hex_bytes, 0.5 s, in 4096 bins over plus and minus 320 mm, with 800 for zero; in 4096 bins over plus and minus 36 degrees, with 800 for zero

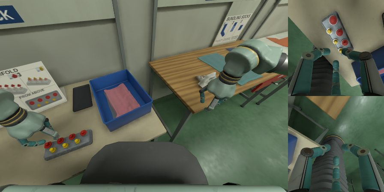R 304 386 292, -1 100 0, 52 0 -86, 35, tips 0 -25 147, 22 13 147, -22 13 146. L -401 433 159, 0 100 0, -38 0 93, 36, tips 0 26 146, 23 -13 146, -22 -13 147. Base. Head 0 48. Camera 604, 0 75 67, 100 0 0

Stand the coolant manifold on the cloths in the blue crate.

800800800800800800C0480080080080080080080080080080D81E9168117E781D7A380089480087F7B980077F7B9800800800800800800
